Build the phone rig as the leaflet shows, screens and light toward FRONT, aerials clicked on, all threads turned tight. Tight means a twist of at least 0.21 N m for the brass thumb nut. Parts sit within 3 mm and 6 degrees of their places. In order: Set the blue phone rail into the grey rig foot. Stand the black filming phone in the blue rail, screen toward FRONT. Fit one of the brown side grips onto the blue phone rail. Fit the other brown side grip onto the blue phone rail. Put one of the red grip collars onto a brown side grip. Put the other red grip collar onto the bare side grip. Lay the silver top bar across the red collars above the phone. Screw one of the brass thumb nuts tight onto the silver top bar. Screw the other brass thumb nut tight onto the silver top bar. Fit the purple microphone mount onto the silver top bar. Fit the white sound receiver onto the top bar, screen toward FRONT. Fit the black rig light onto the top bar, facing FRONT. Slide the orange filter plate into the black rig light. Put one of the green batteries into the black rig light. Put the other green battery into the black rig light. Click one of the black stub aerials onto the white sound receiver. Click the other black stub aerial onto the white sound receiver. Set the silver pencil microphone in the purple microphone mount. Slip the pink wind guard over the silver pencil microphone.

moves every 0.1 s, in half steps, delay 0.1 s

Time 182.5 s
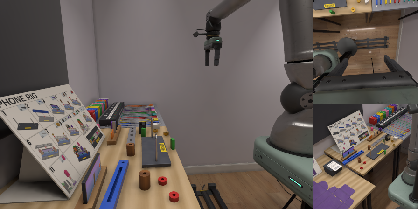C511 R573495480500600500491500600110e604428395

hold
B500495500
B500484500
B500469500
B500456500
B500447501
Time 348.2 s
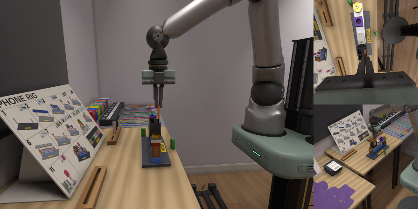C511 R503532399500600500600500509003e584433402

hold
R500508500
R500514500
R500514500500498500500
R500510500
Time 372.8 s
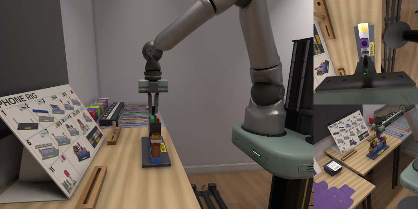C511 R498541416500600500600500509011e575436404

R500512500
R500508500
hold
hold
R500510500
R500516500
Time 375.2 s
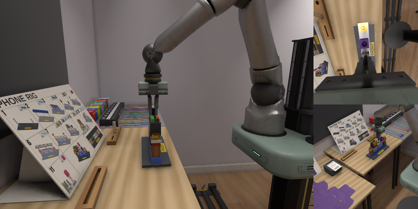C511 R498543416500600500600500509016e574437403

R500498500
R500480500
R500464500
R498454503
R491454511
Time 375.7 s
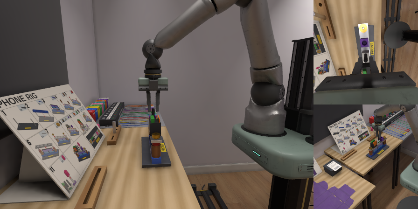C511 R498538416500600500600500509021e576436404

R477472530
R459494550498500499503
R444512567
R437522574
R436528576
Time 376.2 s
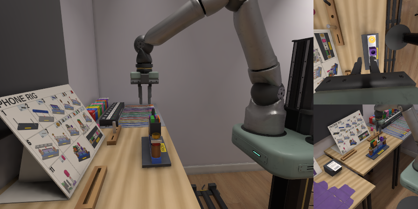C511 R488535429500600499600500509024e570438406

R437532574e425548515
R437534574
R437538574502500501503
R439540575
R441540572
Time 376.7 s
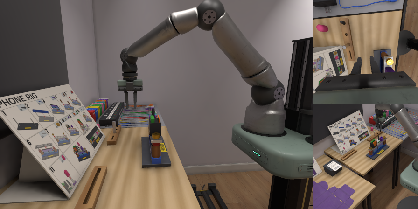C511 R470544449501600500600499509027e548452412

R441542572
R441544572
R441546572
R443548568
R452548558
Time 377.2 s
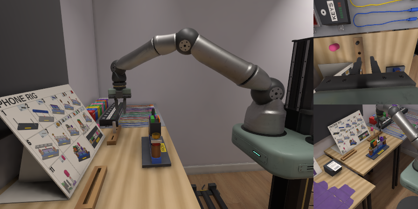C511 R453556469501600500600499509027e532472427

R465542542
R479528522
R490514508
R497504501
hold
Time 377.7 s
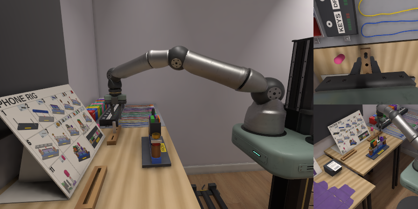C511 R446564477500600500600500509027e525487437

hold
hold
R500512500
R500524500
R500534500
R500538500
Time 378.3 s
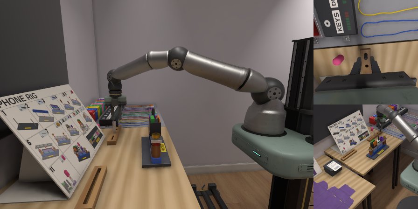C511 R447567477500600500600500509027e525488437

R502534501
R502524501500498500500
R500510500
hold
R500500500
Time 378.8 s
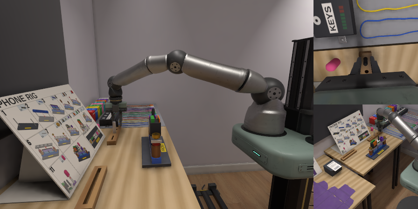C511 R447575477500600500599500510027e524491437

R500500500500500500474
hold
hold
hold
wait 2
R500482500
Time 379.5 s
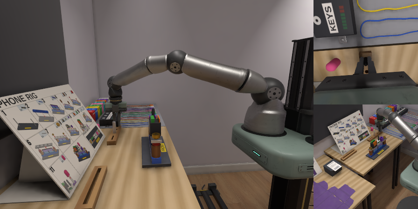C511 R447575477500600500599500510011e524491437

R501464498500502500500
R510454487500504500500
R520452475500506500500
R533442455500508500500
R547438440500508500500
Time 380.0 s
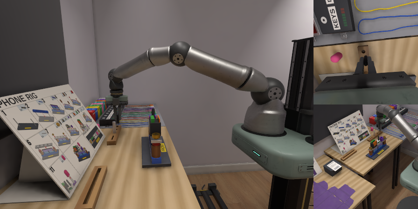C511 R450564473500600500600500506011e527483434

R552438431500508500500
R554442428499508497500e549426436
R555446426499506497500
R555446426501506498500
R557448427500506500500
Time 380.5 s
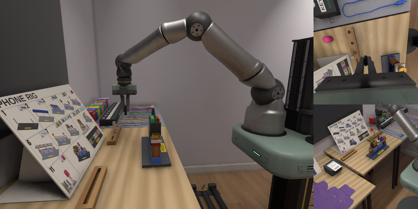C511 R465547453500600500600500499011e540461417

R558450425498504499500
R559452424499504497500
R557454423501506498500
R559458421500506500500
R559462421500506500500
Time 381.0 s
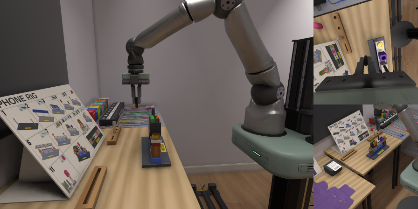C511 R481534432499600500600501494011e560444406

R561468420499508497500
R561478420499508497500
R551500433500510500500
R537522448500510500500
R520542472
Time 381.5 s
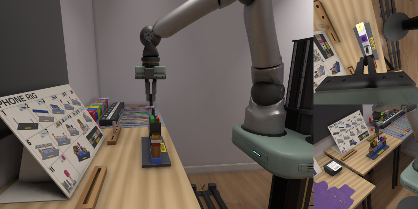C511 R497529412499600500599501486011e579435403

R506552490500502500500
R501540498
R500520500
R499506502
hold
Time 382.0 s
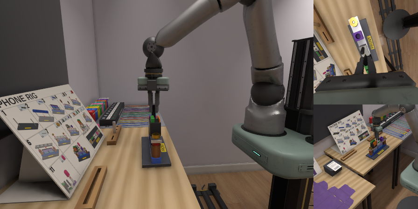C511 R499539410500600500599500484011e578436400

R500500500
hold
hold
R500508500498502499500
R500514500
R500516500
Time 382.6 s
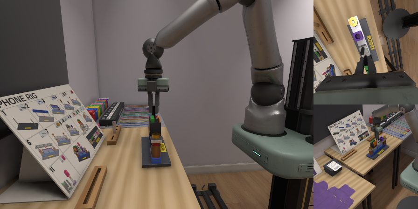C511 R499540410500600500599500483011e577436400

R500512500
R500512500
R502512501
hold
R500502500
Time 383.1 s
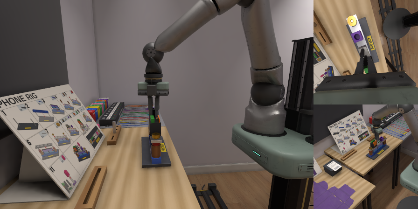C511 R499543410500600499599500483011e575437400

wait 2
R500508500
R500514500
R500520500
R500526500
R500526500
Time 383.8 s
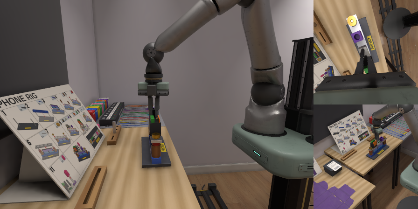C511 R499543410500600499599500483011e575437400

R500524500
R500518500e493508489
R500510500
R500504500
R500496500
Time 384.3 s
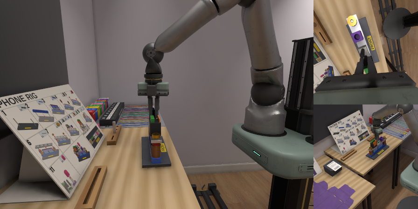C511 R499543410500600500599500483011e575438399

hold
hold
hold
R500502500
R500504500
hold
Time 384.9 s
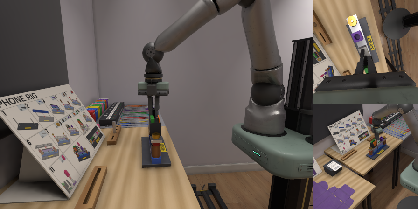C511 R499543410500600499599500483011e575437399

hold
R500500500500500500510
hold
hold
hold
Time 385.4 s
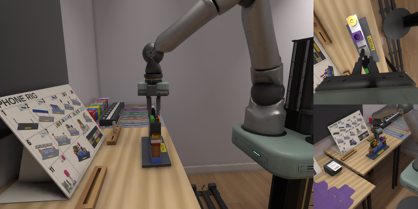C511 R499543410500600500599500483021e575437399

R500498500
R500482500
R500466500
R499456502500498500500
R494454506500496500500
R476466520500494500500
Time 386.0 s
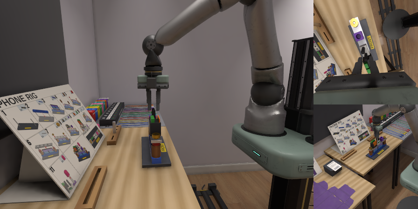C511 R499535410500600499599500484021e578436400

R455486538500490500505
R437504553501490498500
R431516561500490500500
R428526563500492500500
R428528563500492500504
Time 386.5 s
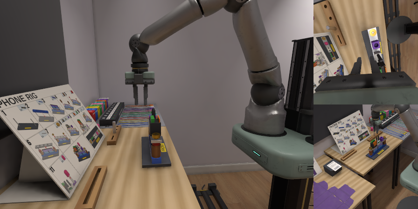C511 R484534423500600500600500493026e567441402

R429532562500492500500
R430536563499494502500
R430538560501494503500
R431540558502492501500
R434546558500492500500
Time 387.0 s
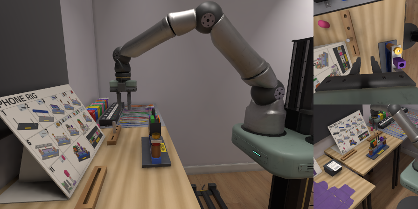C511 R464544440501600500600499500030e546456409

R436550557499492502500
R448548546501490503500
R462542531501490503500
R478530517
R493514507500498500500
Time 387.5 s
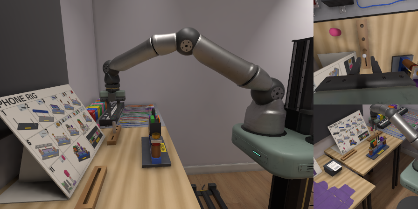C511 R449557452500600500600500508030e531473419

R500504500500498500500
hold
hold
hold
R498512499
R498524499
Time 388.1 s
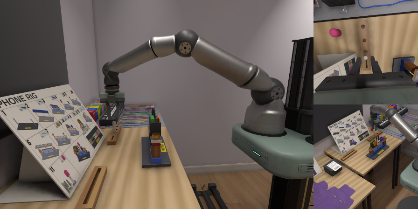C511 R449558452500600500600500509030e530475420

R498536499502500501500
R500540500
R501534498
R500522500
R500512500
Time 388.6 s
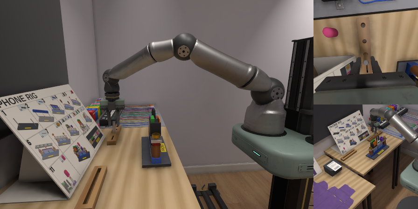C511 R449567452500600500600500509030e528478420

hold
hold
R500500500500500500470
hold
hold
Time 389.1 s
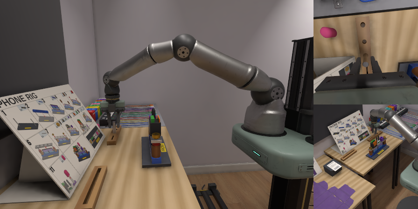C511 R449568452500600500600500509028e528479420

hold
hold
hold
R500484500
R501466498
R508456495
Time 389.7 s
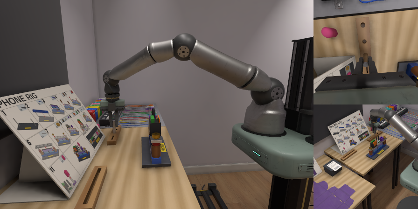C511 R449566452500600500600500509015e528478420

R520454491
R538448481
R556442471e547432466
R567440464e558428460
R570444463
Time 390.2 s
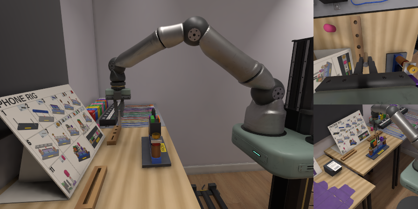C511 R459551447499600500600501509015e537465415

R573446463
R574448461
R574452461
R576454460
R577458459
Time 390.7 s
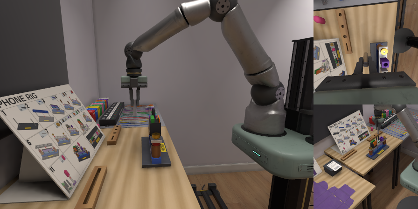C511 R479537436499600500600501509015e557446408

R575466459
R563482466
R548496476
R527504486
R510506495
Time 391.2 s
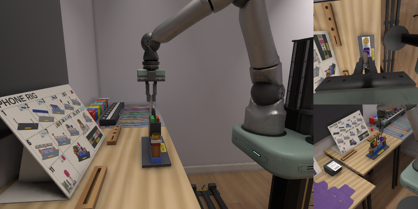C511 R497532427500600500600500509015e576435408

R501506498
hold
hold
hold
R499506502498498499500
R499514502
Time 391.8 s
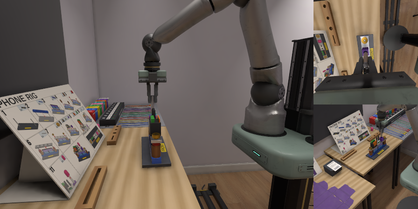C511 R497533427500600500600500509015e577435408

R499514502
R500512500
R500510500
R500510500
hold
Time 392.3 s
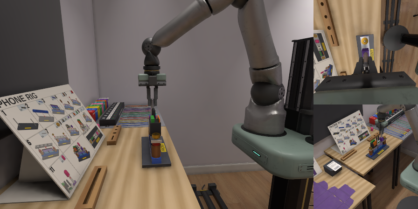C511 R497536427500600500599500510015e575436407

hold
hold
R500508500
R500516500
R500518500
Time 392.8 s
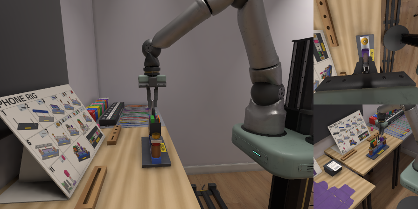C511 R497538427500600500599500510015e574436407

R500516500
R500510500
hold
hold
R500500500499500502510
R500500500500500500509
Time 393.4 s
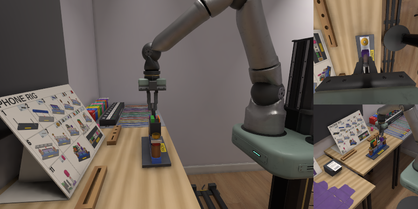C511 R497541427500600500599500510015e572437407

R500500500500500500500
hold
R500496500
R500480500
R500464500
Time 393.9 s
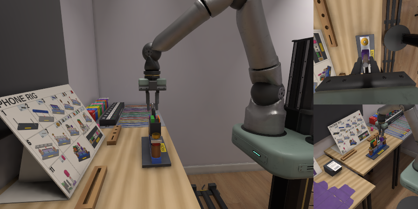C511 R497540427500600499599500510024e573437407

R499454502503496499500
R491454506506490501503
R467470522511480502500
R442490537515474502506
R422510546515474502500
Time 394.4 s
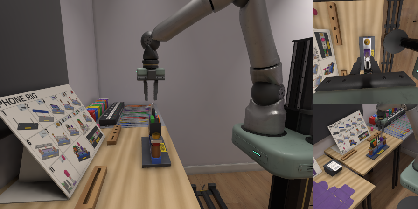C511 R494530430499600504598501519027e575435408

R414520550512476503504
R412528554511478505500
R412534554510480506504
R414536550508482505500
R413538549508484505503
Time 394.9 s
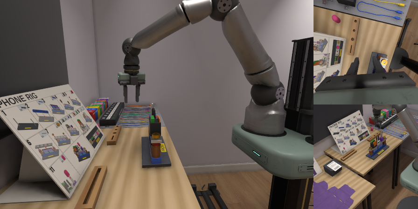C511 R471535443494599515592500540041e555447408

R413538549508484505500
R414540550508484505500
R416544549509482508500
R417544547509482508500
R417544547507482507500
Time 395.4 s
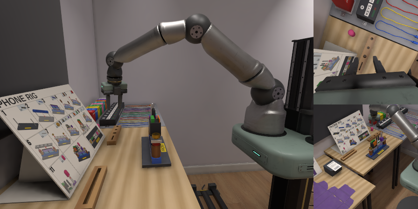C511 R447547457486597521584500555044e537465415

R417548547509482508500
R419552546510478511500
R424554542510476511500
R439548533510476511500
R461536518508480510500
